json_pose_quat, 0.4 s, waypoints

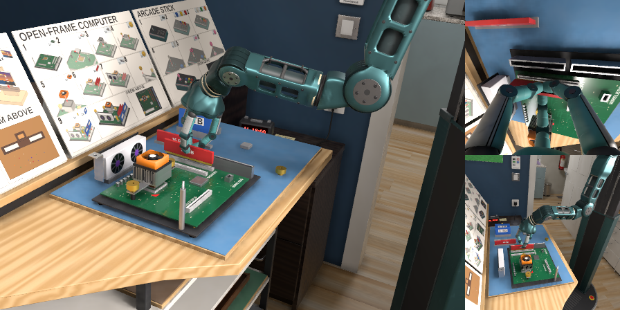R 486 -161 79, 23 -6 -97, -49 86 -17, 2, tips 0 -7 149, 6 4 152, -12 7 153. Base. Camera 478 946 563, -8 -91 -41, -100 5 7
{"arm": {"position": [0.486, -0.161, 0.079], "rotation": [0.102, -0.263, 0.958, -0.058], "gripper": 0.002, "thumb": [0.000, -0.007, 0.149], "index": [0.006, 0.004, 0.152], "middle": [-0.012, 0.007, 0.153]}, "base": [0.000, 0.000, 0.000]}

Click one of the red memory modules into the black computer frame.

{"arm": {"position": [0.486, -0.163, 0.075], "rotation": [0.090, -0.270, 0.958, -0.034], "gripper": 0.005, "thumb": [0.000, 0.003, 0.144], "index": [-0.014, -0.007, 0.137], "middle": [0.012, -0.007, 0.137]}}
